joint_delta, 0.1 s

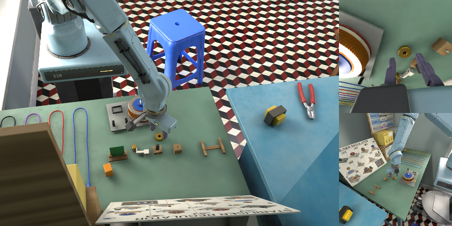R joints -16 49 23 109 -46 34 -73, 472 268 39, 0 0 -100, 76 65 0, 40. Torso joints 530. Base. Camera 1067 154 875, -61 16 -78, 20 98 5

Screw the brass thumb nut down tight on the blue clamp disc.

R490520488492495484513500 B500500500
